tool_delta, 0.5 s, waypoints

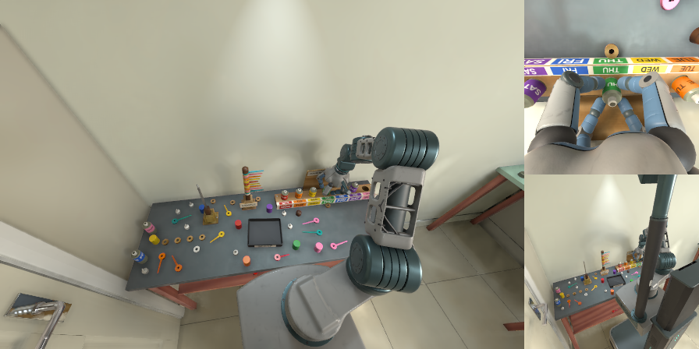R 324 719 567, -7 99 13, -79 -13 59, 37, tips 0 -28 157, 27 0 158, 0 29 157, -28 0 157. Base. Camera 788, 0 73 68, 100 0 0

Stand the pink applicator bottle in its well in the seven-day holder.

R499502488499500501505t500497500i504500500m500502500r498500500 B500500500
